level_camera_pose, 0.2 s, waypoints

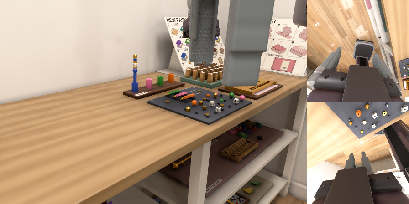R 145 143 766, 6 89 -44, 95 9 31, 22. L 66 49 273, 0 100 0, -15 0 99, 94. Base. Camera 303, 1 33 94, 100 -3 0
R536536442506589456595509531022 L516512318500600500485500599094 B500500500

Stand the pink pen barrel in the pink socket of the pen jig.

R535539446500588452598508516022
